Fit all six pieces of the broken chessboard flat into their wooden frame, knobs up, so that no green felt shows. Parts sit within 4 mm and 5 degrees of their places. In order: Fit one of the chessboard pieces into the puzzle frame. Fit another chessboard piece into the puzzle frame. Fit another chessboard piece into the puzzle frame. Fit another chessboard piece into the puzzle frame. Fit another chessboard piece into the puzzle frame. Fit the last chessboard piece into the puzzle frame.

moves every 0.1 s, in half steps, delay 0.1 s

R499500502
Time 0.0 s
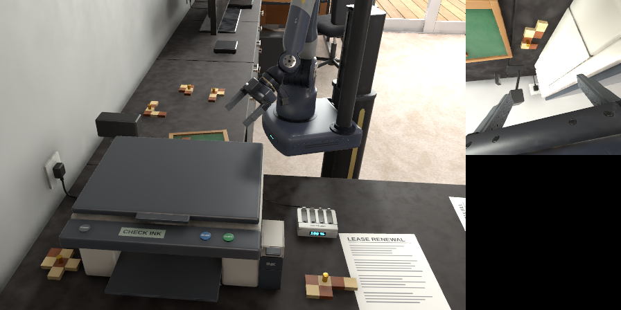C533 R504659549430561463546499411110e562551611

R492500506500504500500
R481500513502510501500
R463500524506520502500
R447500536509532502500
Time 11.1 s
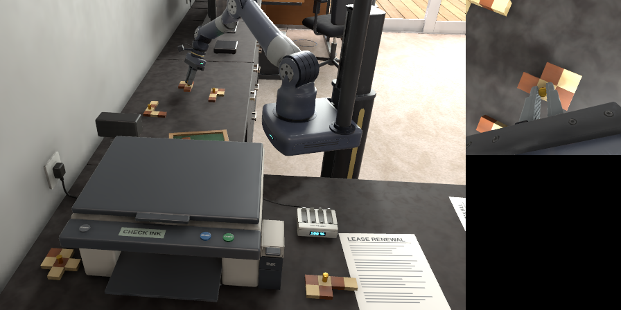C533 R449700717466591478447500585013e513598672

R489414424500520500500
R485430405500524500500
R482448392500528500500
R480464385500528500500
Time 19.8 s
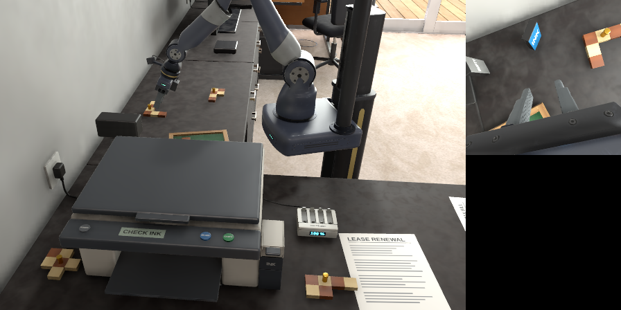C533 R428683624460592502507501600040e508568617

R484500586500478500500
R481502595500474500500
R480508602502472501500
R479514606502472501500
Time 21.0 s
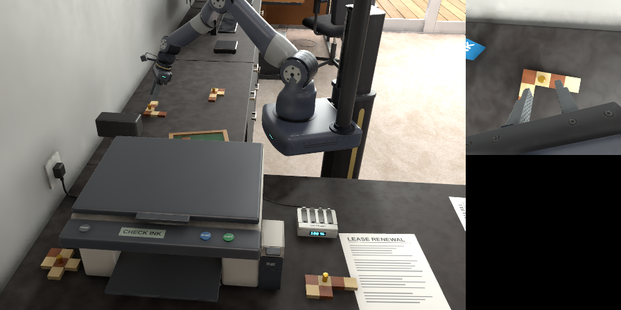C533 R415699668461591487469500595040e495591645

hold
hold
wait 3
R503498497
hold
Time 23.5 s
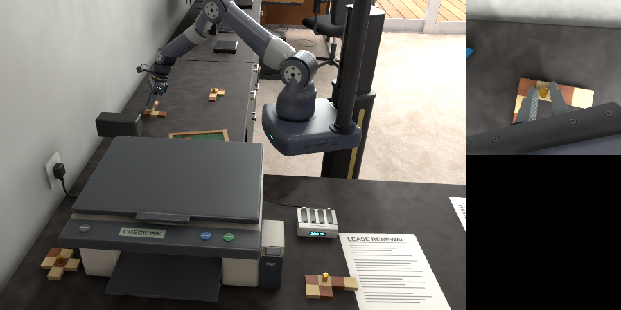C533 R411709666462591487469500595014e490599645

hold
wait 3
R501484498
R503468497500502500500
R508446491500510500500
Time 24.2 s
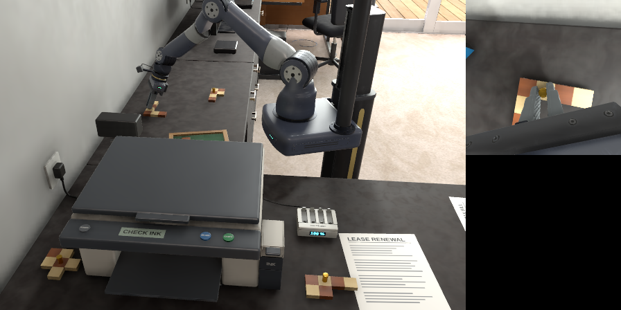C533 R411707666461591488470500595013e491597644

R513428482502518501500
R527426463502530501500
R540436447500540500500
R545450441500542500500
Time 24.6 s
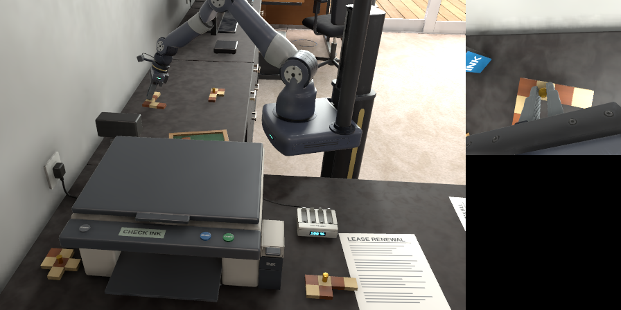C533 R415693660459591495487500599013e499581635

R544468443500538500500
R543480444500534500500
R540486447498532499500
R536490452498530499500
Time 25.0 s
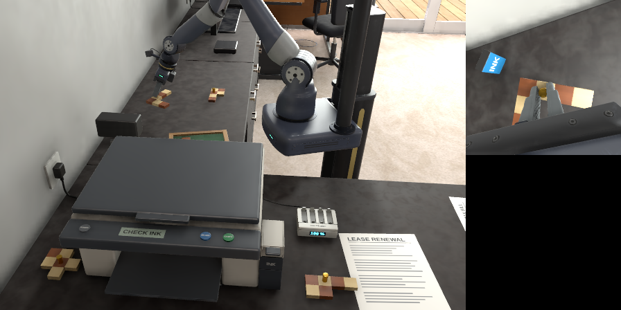C533 R425687647459591506515500599013e506572625

R532494457500526500500
R534496458500524500500
R532498459500524500500
R532498459500526500500
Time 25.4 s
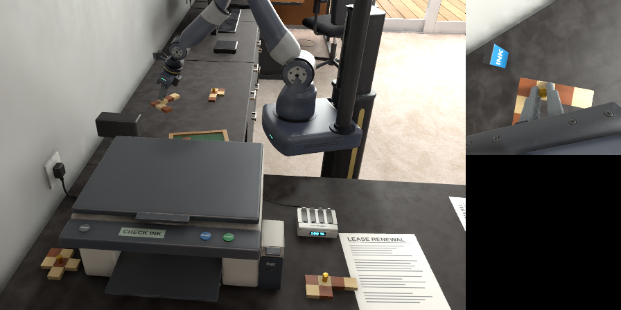C533 R432685638462591514535500594013e509568618

R532498459500526500500
R532500459500526500500
R535502456500526500500
R538502453500528500500
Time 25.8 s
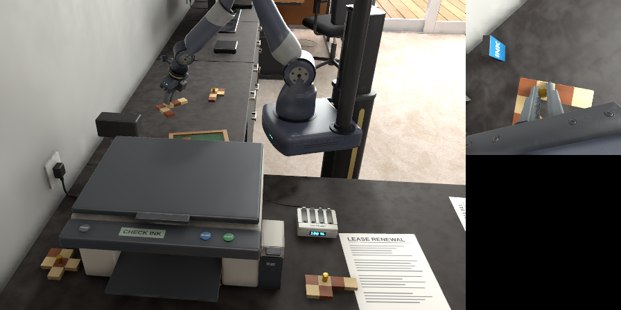C533 R439686628465591521552500585013e512565611

R539504449500530500500
R541510446500532500500
R547514443500536500500
R547522443500536500500
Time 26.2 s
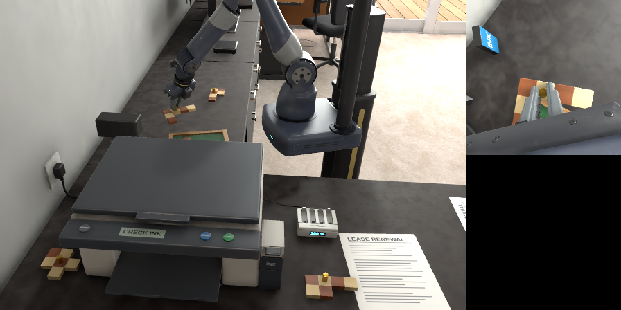C533 R448688616471591529570500571013e513565603

R543532447497532500500
R531544461497522500500
R518548476500512500500
R510540488
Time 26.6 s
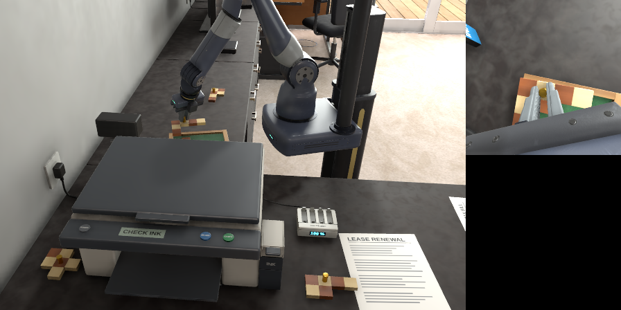C533 R456696606478591534583500555013e508569596

R505528497
R502514501
hold
hold
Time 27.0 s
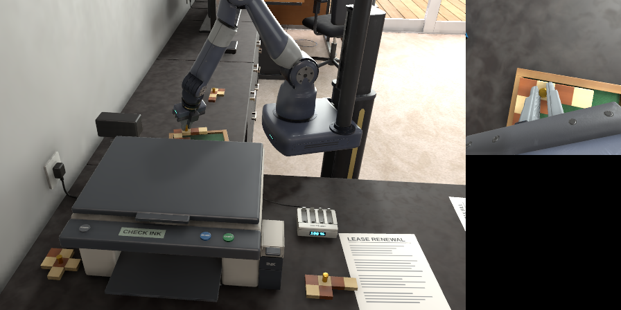C533 R457701605478591534584500554013e505571594

hold
hold
R502498501
R500498503
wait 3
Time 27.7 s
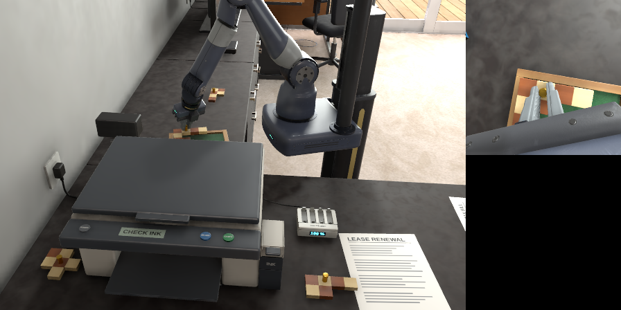C533 R457701605478591534584500554013e505571595

R499502502497502500500
R497504503496500502500
R497506503
R502506501
R502508501
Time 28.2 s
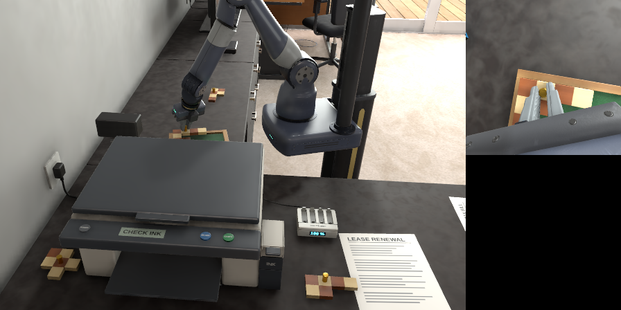C533 R456702606477592533584501554013e504572595

R503510500
R500510500
R500508500
R502506501
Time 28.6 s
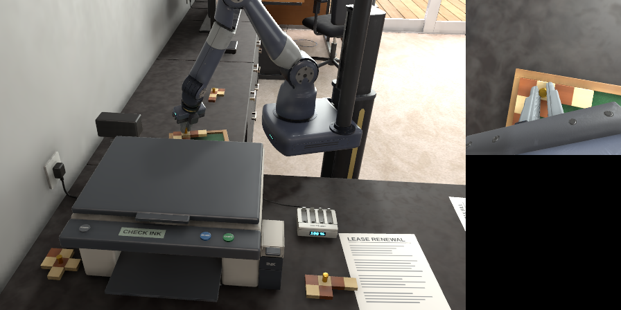C533 R456705606477592533584501554013e502574595

R502502501
hold
hold
R502502501
R502506501
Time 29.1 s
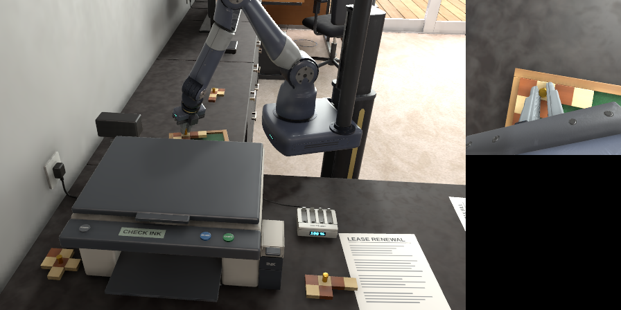C533 R456705606477592533584501554013e502574595

R502506501502500501500
R500502500
hold
R502500501
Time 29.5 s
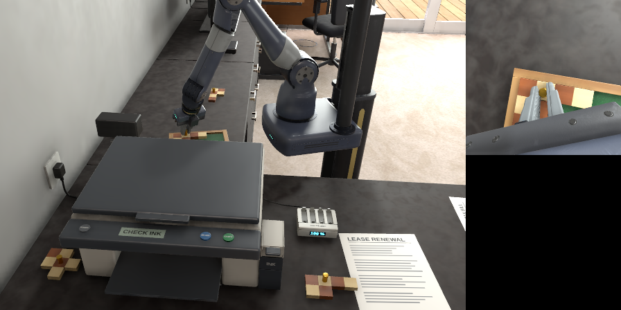C533 R456706606477591533584502554013e501575594

hold
hold
R502500501500500500510
R502500501500500500508
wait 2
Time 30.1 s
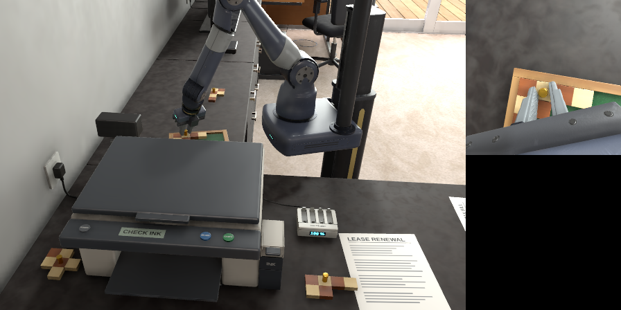C533 R456707606477591533584501554021e501575594

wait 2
R502484501
R503466500
R511446494
R522432484500496500519
R546430465498486499500
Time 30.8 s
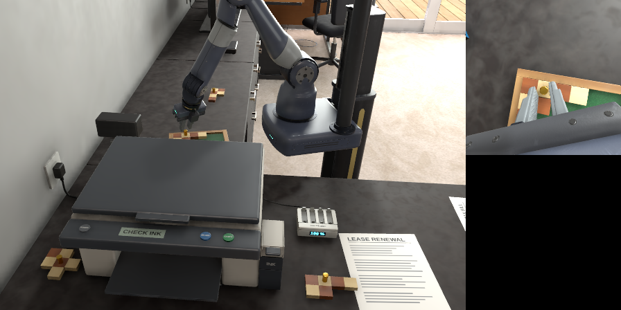C533 R458698605477591533584502555021e510567595

R570440444498474499500
R583456432500464500500
R591468425498454499500
R595480424500450497500
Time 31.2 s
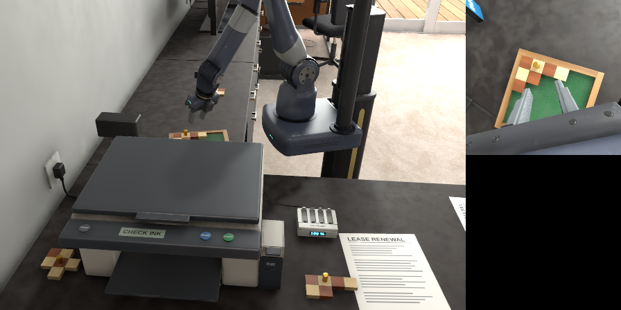C533 R473686592470592527570502572040e531557594

R596488422500448497500
R595492421500448497500
R598496421500448497500
R598500418497448497500
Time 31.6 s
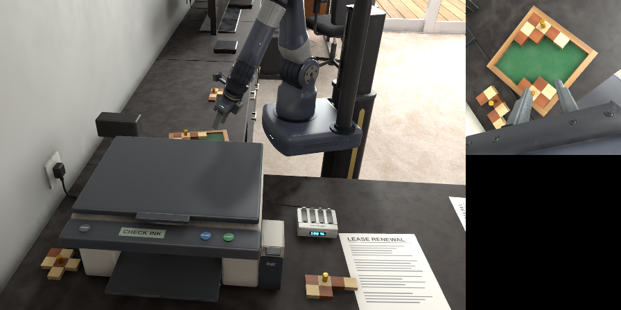C533 R495683574463592514537500593040e546554593

R595500418497448497500
R590502414500448497500
R588502407500448497500
R581502401498448496500
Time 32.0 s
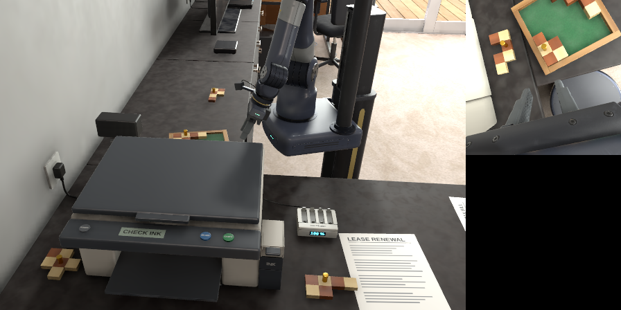C533 R516683556461592499498500600040e554553591

R575502395500448494500
R567502392501448496500
R564502383500448497500
R558502381500448497500
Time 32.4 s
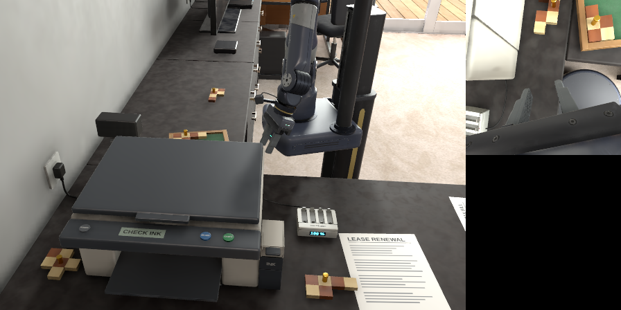C533 R532683533466593486460500592040e557555582

R552502379500448497500
R540502381500448497500
R535500380500448497500
R528500384500452497500
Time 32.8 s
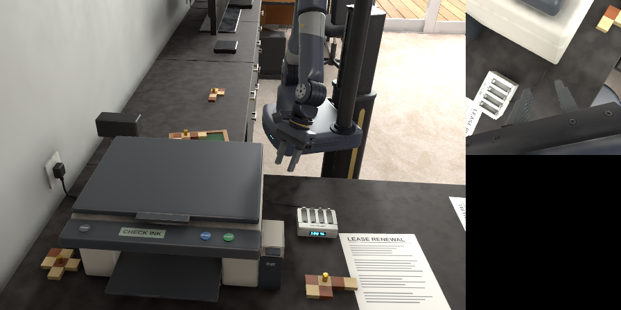C533 R543683507475593474428500570040e559560569

R525500389500454497500
R521502394500456500500
R518504394500456500500
R519506392500454497500
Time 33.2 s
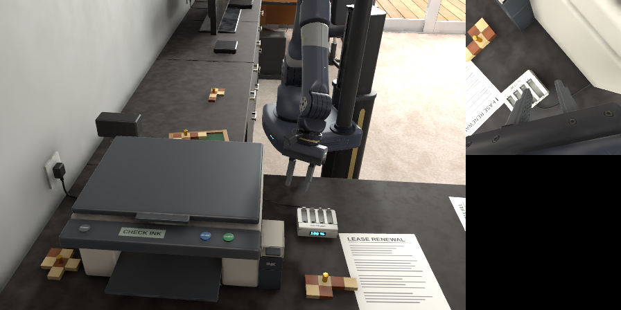C533 R548683483485594468409499541040e558567557

R519508389500454497500
R520512388500454500500
R520516385500454500500
R520526388500460500500
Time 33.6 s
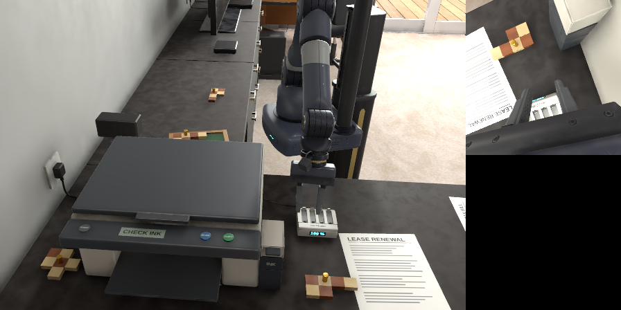C533 R553685458497594466400500507040e557579542

R518534397500470500500
R511542423498482499500
R506546450498490499500
R502538473
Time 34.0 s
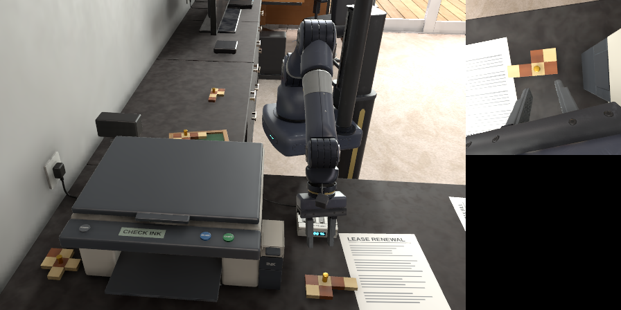C533 R557694438505594467401500487040e557596529

R500528487
R500512497
hold
hold
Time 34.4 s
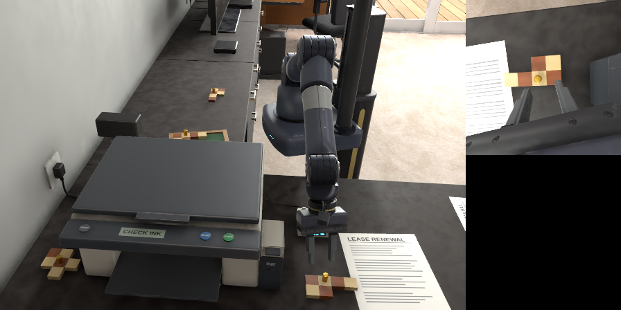C533 R558699435505594467401500486040e557600528

R499500502
R500500500
R507504495
R512510492
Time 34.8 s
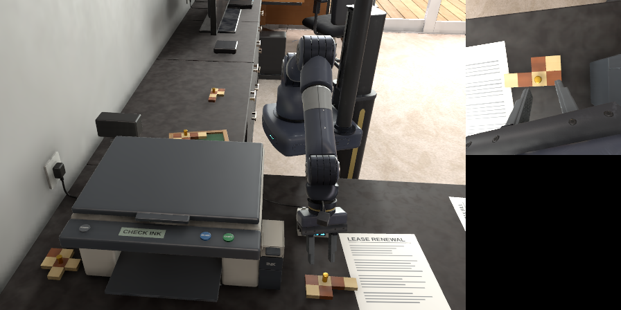C533 R558699434505594466401500487040e557600527

R513524488
R510532485
R506532487
R504526490499500502491
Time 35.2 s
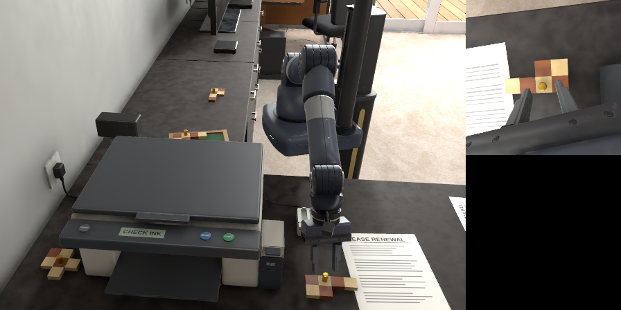C533 R560706431505594467401500487040e558607524

R502520494
R500514497
R498508499
hold
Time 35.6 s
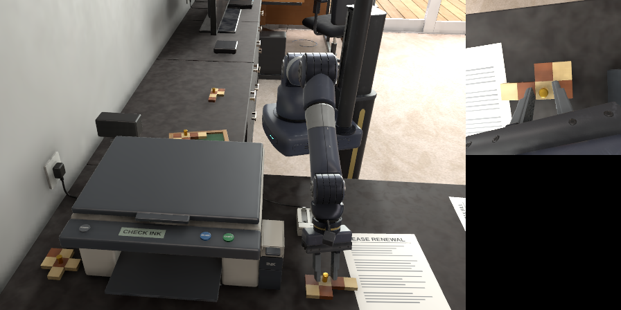C533 R560709430504594466401500487031e558610523

hold
hold
hold
R500498503500500500469
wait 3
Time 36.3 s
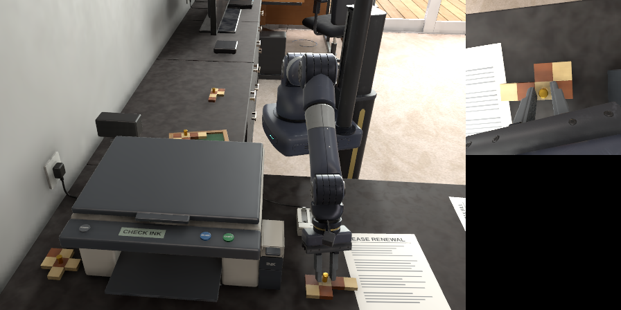C533 R561709430504594466401500487016e558610523

hold
hold
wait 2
R499484502
R499464502
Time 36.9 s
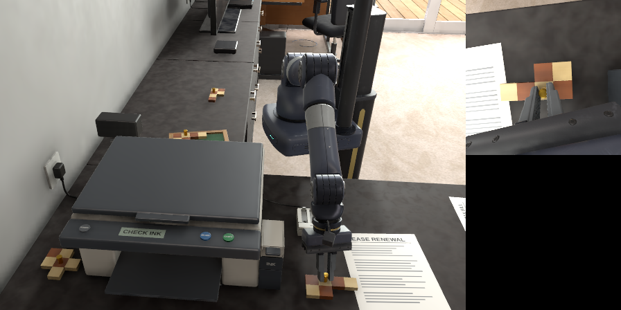C533 R560708430504594466401500486013e558610523

R497436503498504499500
R496414505500508500500
R489392509500514500500
R484380515500524500500
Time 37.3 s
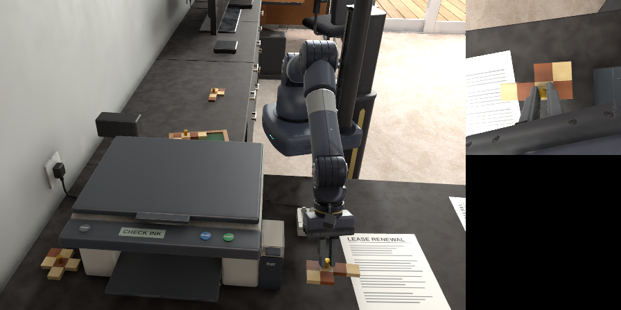C533 R559691431502594466400500493013e558599528

R475376523500534500500
R467380529500540500500
R455388540502542501500
R446396551502544501500
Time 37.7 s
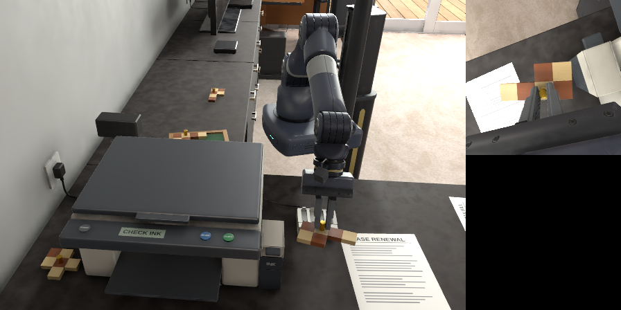C533 R552665437493594467402500521013e558584538

R434406562500546500500
R426420571499546502500
R416436578500546500500
R411450584502546501500
